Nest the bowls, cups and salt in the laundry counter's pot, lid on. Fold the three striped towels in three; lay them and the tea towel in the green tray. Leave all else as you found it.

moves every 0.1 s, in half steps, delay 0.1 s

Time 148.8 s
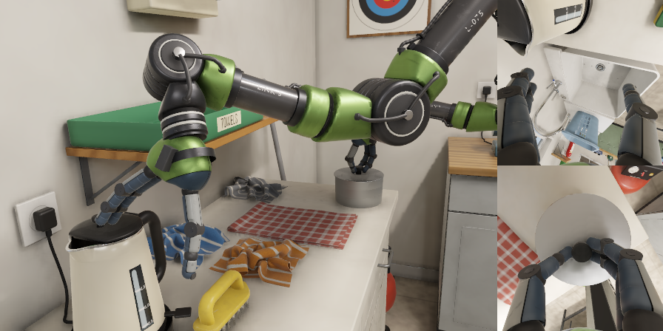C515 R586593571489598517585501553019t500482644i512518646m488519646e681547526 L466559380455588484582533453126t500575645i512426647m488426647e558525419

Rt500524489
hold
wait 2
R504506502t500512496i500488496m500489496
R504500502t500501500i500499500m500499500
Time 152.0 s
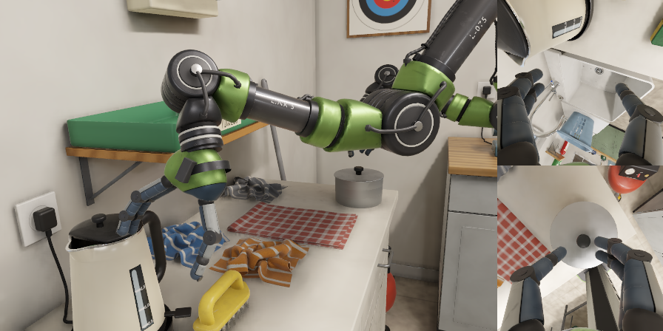C515 R586578569490598516585501552044t500469645i512529646m488531646e679548527 L472567389451585483583540461102t500560646i512441647m488441647e569534424

R495500478496502498500 L573568603512470516500t500488500i500512500m500512500
R494498477496504498500 L573562608514470517500t500488500i500512500m500512500
R495498474496504498500 L569552614515470516500t500489500i500512500m500512500
R493500472496504498500 L566544619516470518500t500488500i500512500m500512500
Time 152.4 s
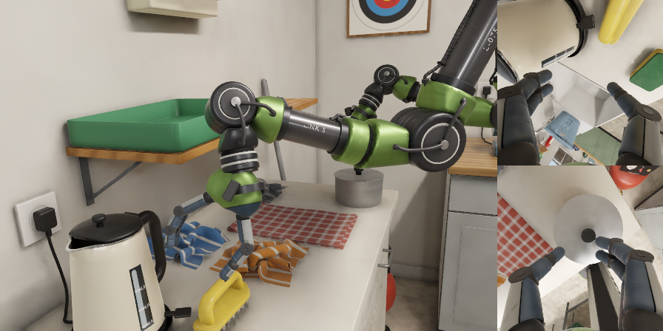C515 R585578566491599514586501551045t500468645i512530646m488531646e679548528 L481577402447582480584548476078t500548646i512453647m488453647e580540429

R495500471496504498500 L556534626518470519500t500488500i500512500m500512500
R493502472496504498500 L547526631519472524500t500497500i500503500m500503500
R495502474494504499500 L535518635521474527500t500487497i500510498m500510498
R493504472494502499500 L525510638524478530500t500497500i500502500m500502500
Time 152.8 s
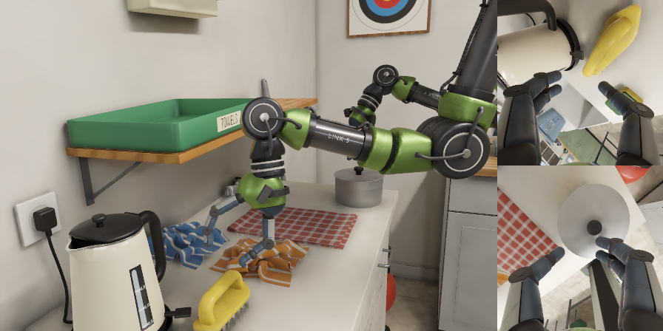C515 R583579561493599512587500549045t500468645i512530646m488531646e679548529 L491583423441578478580560496054t500536646i512465647m488465647e596546436

R495504474494502499500 L518502639526480530500t500486497i500511498m500511498
R495504474496502498500 L513496640529482531500t500501501i500500501m500500501
R495504474496502498500 L509492641531482529500t500502501
R495506474496504498500 L506490640534482527500
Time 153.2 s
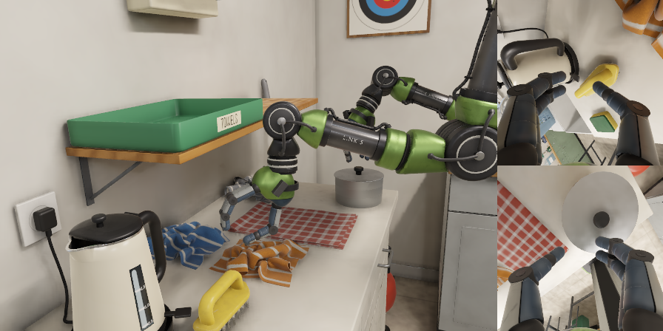C515 R582579557493599510588501548045t500468645i512530646m488531646e679548529 L494584442433571480571570511037t500526644i512472646m488472646e603547438

R495508474496504498500 L506490640537482522500
R493508475496504498500 L508492639538482516500
R494508477496502498500 L511494639540482512500t500501500
R494508477496502498500 L515496638541484506500
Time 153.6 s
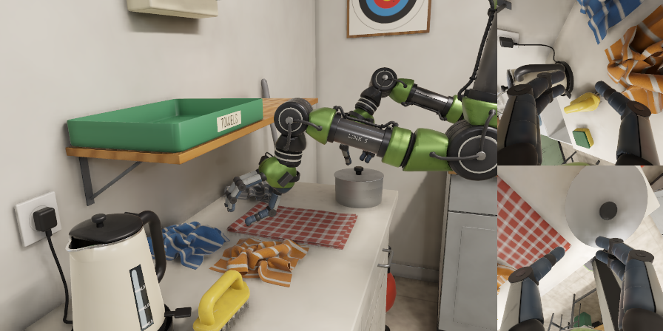C515 R581580553495600508589501546045t500468645i512530646m488531646e678548530 L495583464426566485560574532045t500531646i512469647m488470647e606548439

R496510475496502498500 L521498639540484502500
R496510475496502498500 L525500638540486499500
R496510475496502498500 L529502637539486495500
R494510477496504498500 L535506635539486492500
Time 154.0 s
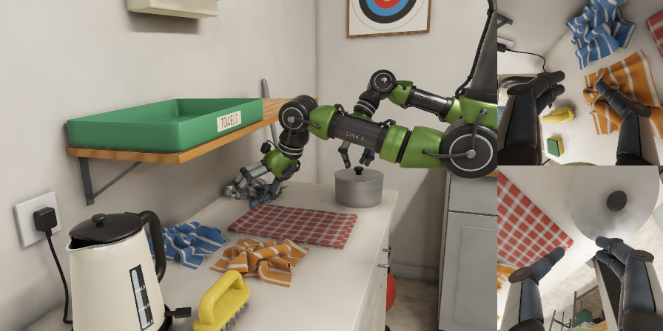C515 R580582550496600506589501545045t500468645i512530646m488531646e678548531 L498582486426567492554566552045t500532646i512469647m488469647e605548442

R494512477496504498500 L541508633539484487500
R494512477 L547508631539484485500
R496512475496502498500 L553510629536484482500
R496512475496502498500 L559512627535486480500
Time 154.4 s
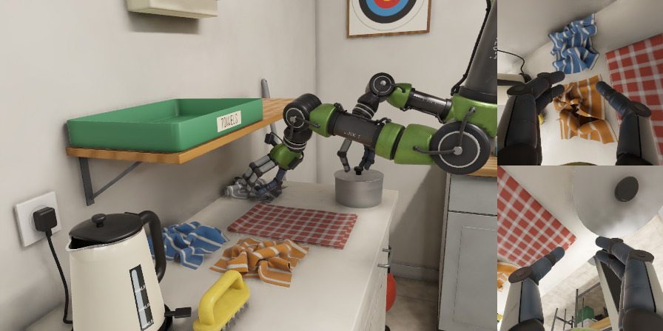C515 R578584546497600504590501543045t500468645i512530646m488531646e678548532 L505584510431573501552549570045t500532646i512469647m488469647e603547447

R497514477496502498500 L562514624533486477500
R495514478496502498500 L564514623532486472500
R495514478 L569516619531486471500
R495512478497504500500 L571516620529486469500
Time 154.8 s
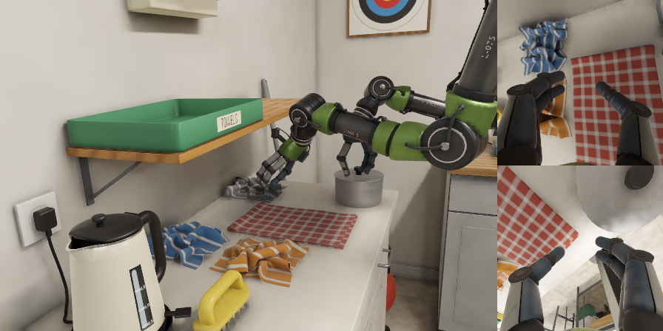C515 R577586543499600502591500542045t500468645i512530646m488531646e677548532 L514586527439579507551532580046t500532646i512469647m488469647e602546450

R495512478497504500500 L576516616527486466500
R495512478 L577514610524486466500
R495510481497502500500 L570512592519488470500
R496508485497502500500 L556510571514492476500
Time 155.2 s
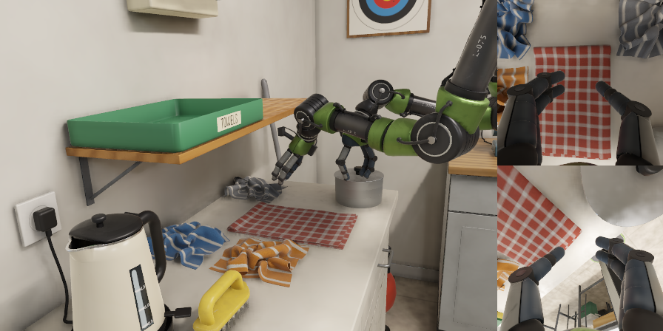C515 R576588539499600501591501541045t500468645i512530646m488531646e677548532 L526589545453587515548511587046t500532646i512469647m488469647e600544457

L536506543
R501502494 L519502521507498492500
hold
hold
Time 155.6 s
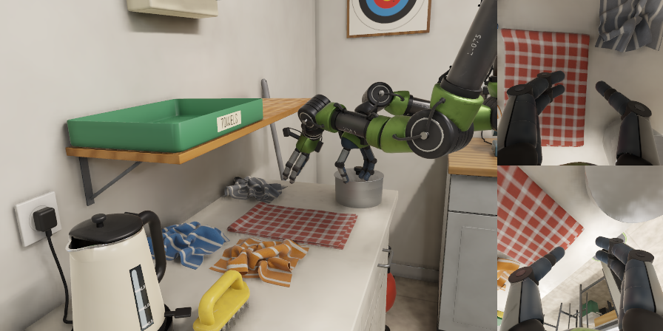C515 R576589538499600499592501540045t500468645i512530646m488531646e677548533 L533591555462591518545501589046t500532646i512469647m488469647e599543460

L502498499500500500500
hold
hold
hold
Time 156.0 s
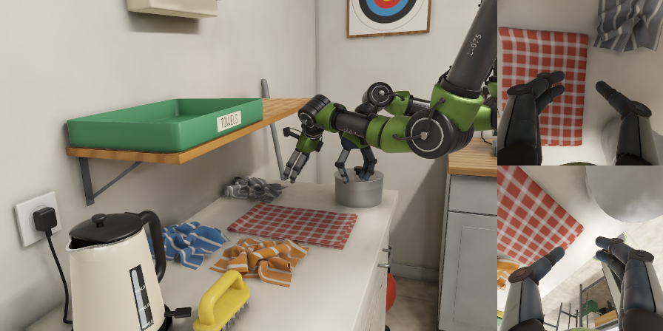C515 R576589538499600499592501540045t500468645i512530646m488531646e677548533 L533591555462591519545500589046t500532646i512469647m488469647e599543460

hold
R502498496
L502498496
hold
R500500497
L503498498
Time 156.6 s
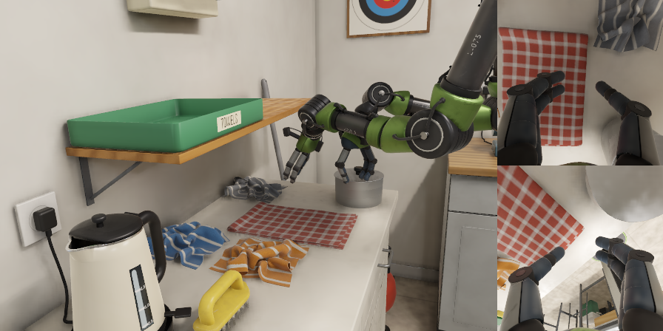C515 R576589537499600499592501540045t500468645i512530646m488531646e677548533 L533591555462591519545500589046t500532646i512469647m488469647e599543460

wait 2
L502498499
R502502499 L502502499
R502516499e497518500 L502516499e498516501
R502534499e497536500 L502534499e498534501
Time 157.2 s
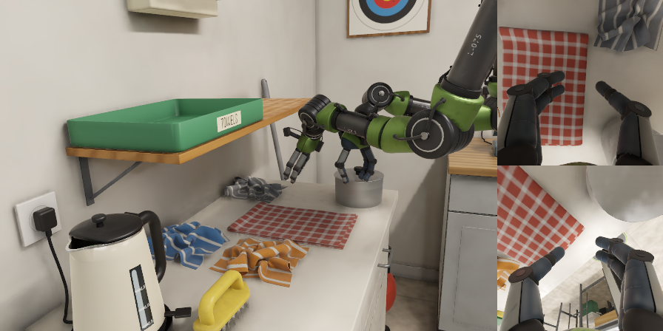C515 R576590537499600499592501540045t500468645i512530646m488531646e677548533 L533591555462591519545500589046t500532646i512469647m488469647e599543460

R502554499e497552500 L502554499e498550501
R502564499e500558500 L502566499e498556501
R502564499e500558500 L502564499e498558501
R502560499e498558501 L502560499e498558501
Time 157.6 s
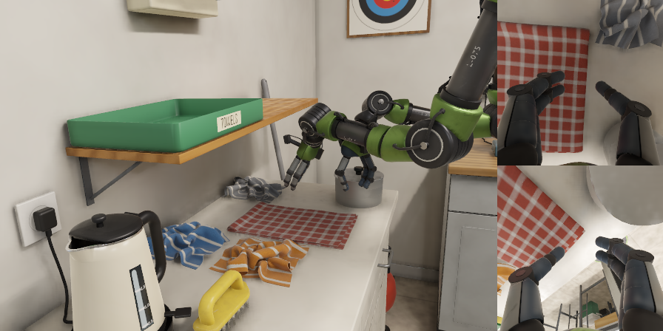C515 R576597537499600499592501540045t500468645i512530646m488531646e677554533 L533598555462591519545500589046t500532646i512469647m488469647e599549460

R502548499e496558501 L502548499e498558501
R503532498e496544501 Le498544501
hold
hold
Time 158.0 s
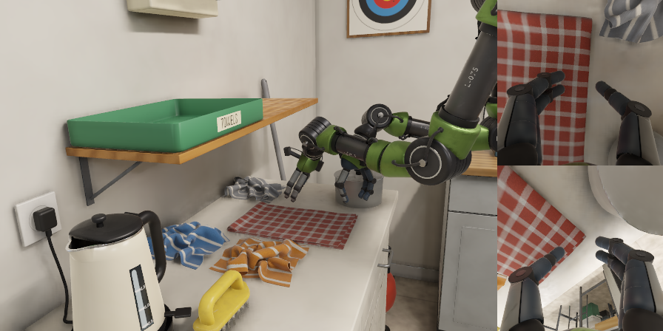C515 R576605538499600499592501540045t500468645i512530646m488531646e677563533 L533606555462591519545500589046t500532646i512469647m488469647e599558460

hold
R502500499
hold
L502500499
hold
R498504497 L493504501
R493510495498502501500 L482508504
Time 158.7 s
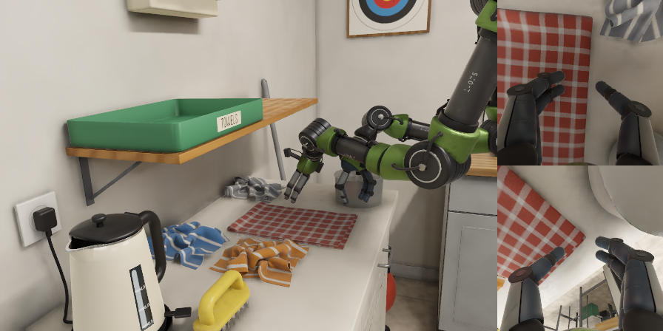C515 R576606538499600499592501540045t500468645i512530646m488531646e677564533 L533607555462591519545500589046t500532646i512469647m488469647e599559460

R488518494 L467516510500502500500
R482524494500504503500 L457522513
R482528494500506503500 L451524518499502498500
R482528494 L449524520499502498500
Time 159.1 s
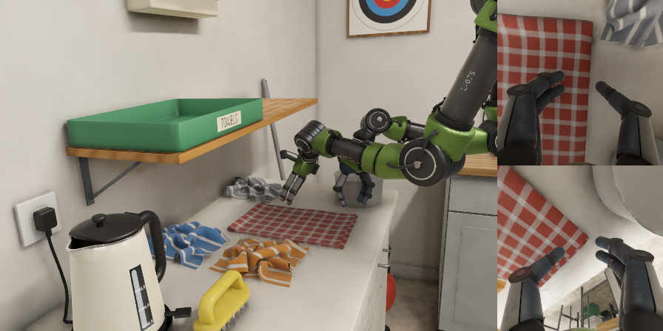C515 R574608537499600499592502539045t500468645i512530646m488531646e676565533 L529609556462591519545500589046t500532646i512469647m488469647e596558463

R489526496500504503500 L455522517497502492500
R495524497 L463522514494502489500
R500524497 L469520512492500486500
R500522497 L476518511489500486500
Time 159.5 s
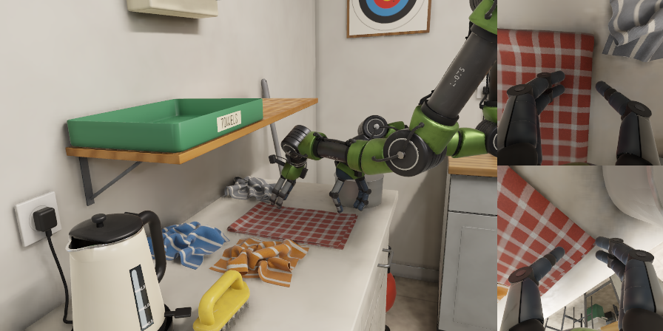C515 R571612536498600499593503537045t500468645i512530646m488531646e675565533 L522613559465592517546501589046t500532646i512469647m488469647e589554469

R502518499 L482514509487498487500
R502516499 L489512506484496490500
R502512499 L494510502485496494500
R503508498 L498506501486496496500
